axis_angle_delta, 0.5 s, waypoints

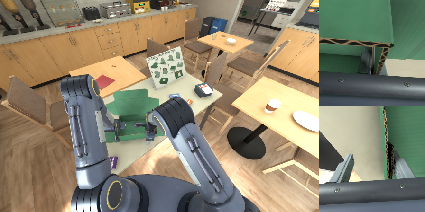R 404 145 40, -6 20 -98, 96 28 0, 65. L 479 367 18, 52 15 -84, -29 96 0, 3. Base. Camera 49 13 780, 66 10 -75, 15 -99 0

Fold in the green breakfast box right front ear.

right position: 1.3 -1.8 6.0; rotation: -0.21 -0.56 0.80 12.7; gripper: 6.4
left position: 0.0 0.0 -1.0; rotation: -0.37 0.91 -0.18 0.9; gripper: 0.0
base: 0.0 0.1 0.0
